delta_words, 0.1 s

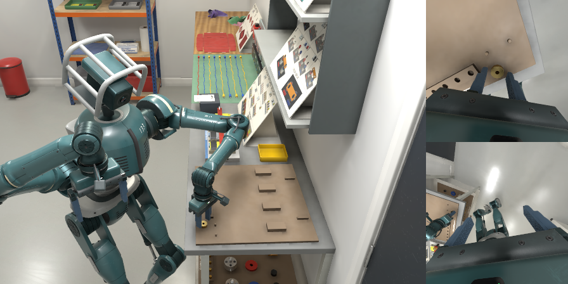R -277 692 724, 0 100 0, -80 0 -60, 110. L -26 1054 1029, 0 100 0, -63 0 -78, 41. Base. Camera 1094, 1 56 83, 100 -1 0

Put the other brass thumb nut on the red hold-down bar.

R right 0 L down 13 tipaway 0 B500500500
